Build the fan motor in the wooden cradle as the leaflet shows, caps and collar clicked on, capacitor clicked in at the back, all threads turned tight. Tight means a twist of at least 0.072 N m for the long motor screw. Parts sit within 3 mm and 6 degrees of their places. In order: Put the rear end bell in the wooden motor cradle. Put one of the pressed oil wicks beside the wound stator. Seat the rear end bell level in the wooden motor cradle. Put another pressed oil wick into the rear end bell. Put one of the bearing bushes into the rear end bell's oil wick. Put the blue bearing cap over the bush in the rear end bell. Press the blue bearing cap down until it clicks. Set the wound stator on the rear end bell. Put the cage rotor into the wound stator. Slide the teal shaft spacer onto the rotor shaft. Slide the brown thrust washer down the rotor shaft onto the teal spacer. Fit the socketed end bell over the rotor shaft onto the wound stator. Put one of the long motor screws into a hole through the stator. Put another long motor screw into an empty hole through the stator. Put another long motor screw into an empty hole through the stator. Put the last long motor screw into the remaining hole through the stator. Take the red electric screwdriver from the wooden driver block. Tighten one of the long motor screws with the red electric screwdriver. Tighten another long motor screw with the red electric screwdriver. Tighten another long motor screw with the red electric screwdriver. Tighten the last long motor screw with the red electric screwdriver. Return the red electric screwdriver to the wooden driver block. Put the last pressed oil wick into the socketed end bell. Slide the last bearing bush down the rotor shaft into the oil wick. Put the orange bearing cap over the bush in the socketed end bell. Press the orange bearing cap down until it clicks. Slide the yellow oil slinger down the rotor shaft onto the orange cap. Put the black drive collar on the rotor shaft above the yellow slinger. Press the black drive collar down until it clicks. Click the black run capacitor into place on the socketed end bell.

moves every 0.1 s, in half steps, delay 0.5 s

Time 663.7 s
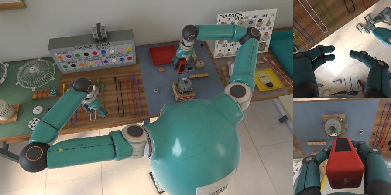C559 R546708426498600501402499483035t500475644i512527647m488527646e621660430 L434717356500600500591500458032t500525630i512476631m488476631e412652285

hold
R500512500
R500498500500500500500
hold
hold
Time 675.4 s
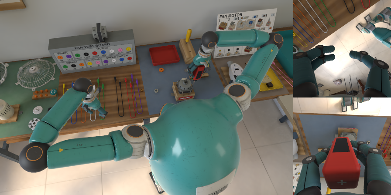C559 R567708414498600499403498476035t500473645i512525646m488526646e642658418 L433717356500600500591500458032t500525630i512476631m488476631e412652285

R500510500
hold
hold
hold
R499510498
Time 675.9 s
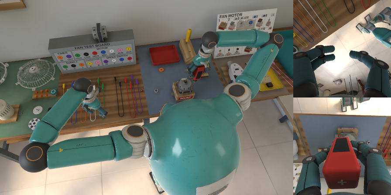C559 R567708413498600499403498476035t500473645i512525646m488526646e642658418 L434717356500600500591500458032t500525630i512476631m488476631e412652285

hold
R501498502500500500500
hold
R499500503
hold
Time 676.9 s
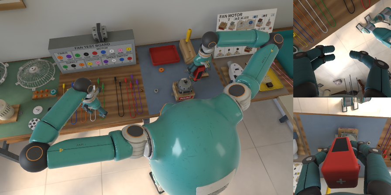C559 R567708413498600499403498474035t500473645i512525646m488526646e642658418 L434717356500600500591500458032t500525630i512476631m488476631e412652285

R499484503
R499464503500500500500
R501428509500502500500
R504406521500504500500
R508406547500506500500
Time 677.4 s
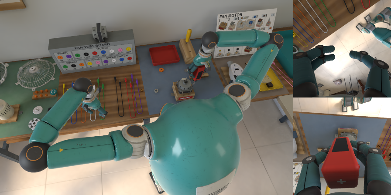C559 R567708413498600499404498472035t500473645i512525646m488526646e642659418 L434717356500600500591500458032t500525630i512476631m488476631e412652285

R512422573500506500500
R516450594502506499500
R519476606502506499500
R520498612e490498506
R520510612502504499500e490498506
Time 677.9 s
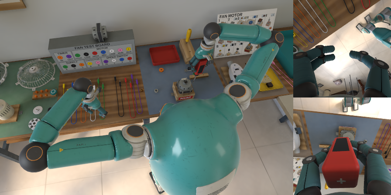C559 R567695416498600499404498471035t500473645i512525646m488526646e640655418 L433717356500600500591500458032t500525630i512476631m488476631e412652285

R518518613503506498500e482506513
R514528614502506499500e475516520
R510534611502506499500e465514524
R507542611503506498500
R503550607503506498500
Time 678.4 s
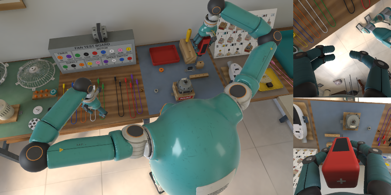C559 R572684441498600498403498475035t500473645i512525646m488526646e638654420 L434717356500600500591500458032t500525630i512476631m488476631e412652285

R498556603
R495560597503504498500
R492562590504506500500
R493552568
R493536546
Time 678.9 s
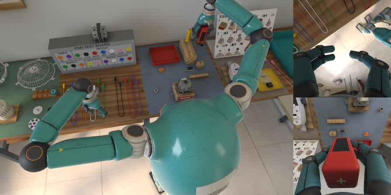C559 R576691470499600499402499481035t500473645i512525646m488526646e630657425 L433717356500600500591500458032t500525630i512476631m488476631e412652285

R496518524502500499500
hold
hold
hold
R498508497502500499500
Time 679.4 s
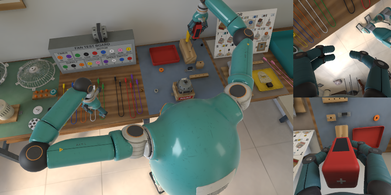C559 R575706494499600499401499485035t500473645i512525646m488526646e614664433 L433717356500600500591500458032t500525630i512476631m488476631e412652285

R496516493502498499500
R496526493502498499500
R499534494
R501548497499500498500
R500556500e507520500
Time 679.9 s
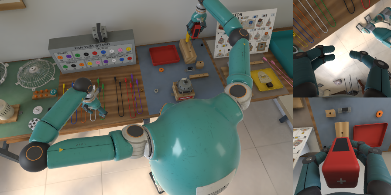C559 R575708497500600500401500485035t500473645i512525646m488526646e611665434 L433717356500600500591500458032t500525630i512476631m488476631e412652285

R499558498e507520500
R502550499e509520499
R500532500
R499522498t500528489i500478493m500478492
R497506499t500510497i500492498m500492498
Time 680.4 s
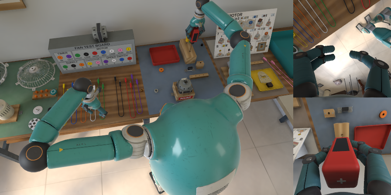C559 R575717496501600500401501485035t500473645i512525646m488526646e614669433 L434717356500600500591500458032t500525630i512476631m488476631e412652285

R500500500t500499500i500501500m500501500
Rt500498500i500502500m500502500
Rt500497500i500503500m500503500
Rt500497500i500504500m500504500
Rt500494500i500506500m500506500
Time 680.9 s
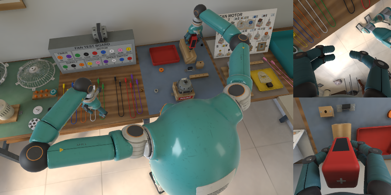C559 R574729496501600500401501484035t500473645i512526646m488526646e615674434 L434717356500600500591500458032t500525630i512476631m488476631e412653285

Rt500496500m500504500
Ri500503500
hold
Rm500501501
hold
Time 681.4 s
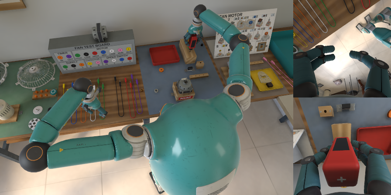C559 R574729496501600500401501484043t500469645i512529647m488529646e615674434 L433717356500600500591500458032t500525630i512476631m488476631e412653285

hold
R500486500
R500468500
R500442500
R500424500
R500412500
R499416494t500501500i500499500m500499500
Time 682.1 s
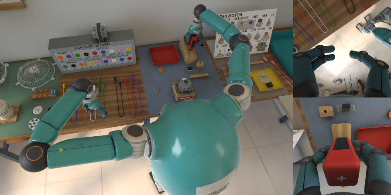C559 R574729496501600500401501484051t500465645i512534646m488534647e615674434 L433717356500600500591500458032t500525630i512476631m488476631e412653285

R492440460
R485468427i500500501e552482482
R470504413t500504499i500497499m500496499e552494482
R452528412t500502500i500497500m500497500
R439550418t500507499i500494499m500495499
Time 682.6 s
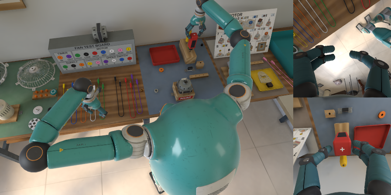C559 R574711496501600500401501485051t500465645i512534646m488534647e613667433 L433717356500600500591500458032t500525630i512476631m488476631e412653285

R434554428t500501500i500498500m500498500
R433556431t500505499i500496499m500495499
R432556432t500499500i500501500m500501500
R432558432499500503500t500503500i500498500m500498500
R433558433t500500501i500499501e470524512
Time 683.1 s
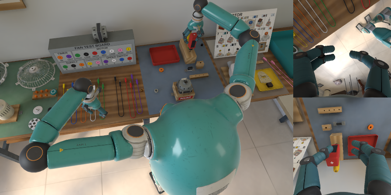C559 R566709476501600501401502484045t500468645i512531646m488531647e622664430 L434717356500600500591500458032t500525630i512476631m488476631e412652285

R435558432498500501500t500505500i500496500m500496500e462524512
R435556432t500501501i500498501m500498501e455528511
R433556433t500505499i500496499m500496499e450532510
R432560432t500500501i500499500m500499500e444536509
R433558433e440536506
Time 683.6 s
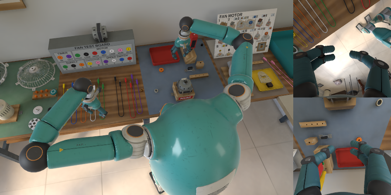C559 R548724458501600501401501485039t500472645i512528646m488528646e618671432 L433717356500600500591500458032t500525630i512476631m488476631e412652285

R436556434m500501501
R436556434498500501500t500504499i500498500m500498500
R438554437t500501499m500498500
R452542452t500505499m500497500
R468526468t500499500m500499500
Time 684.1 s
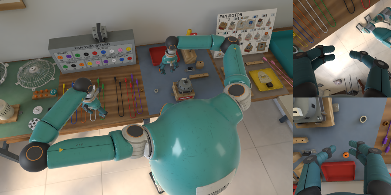C559 R530739440501600501401501484032t500476645i512524646m488524646e605679435 L433717356500600500591500458032t500525630i512476631m488476631e412652285

R486512485
hold
R500500500
hold
R500502500
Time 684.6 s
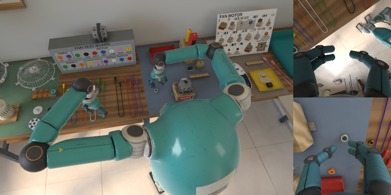C559 R515752426501600500401501484029t500477645i512523646m488523646e588689435 L433717356500600500591500458032t500525630i512476631m488476631e412652285

R502510499501500502500
R503522498499500503500i500501500
R503534498499500503500t500503500i500498500m500498500
R502542499499500503500t500502500
R499534498i500499500
R500522500i500499500
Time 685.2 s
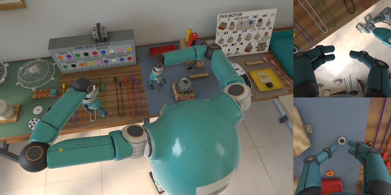C559 R513754424500600500401500484029t500476645i512523646m488523646e586690435 L433717356500600500591500458032t500525630i512476631m488476631e412652285

R500510500501500502500t500502500i500499500m500498500
Rt500499500i500501500m500501500
Rt500503500i500498500m500498500
Ri500497500m500496500
Rt500504500i500496500
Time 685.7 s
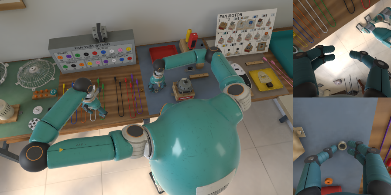C559 R513762423498600500401498484026t500478645i512521646m488521646e588695434 L433717356500600500591500458032t500525630i512476631m488476631e412652285

Rt500504500i500496500m500496500
Rt500504500i500496500m500496500
Rt500499500i500496500m500495500
Rt500501500i500499500m500499500
Rt500504498i500498499m500498499
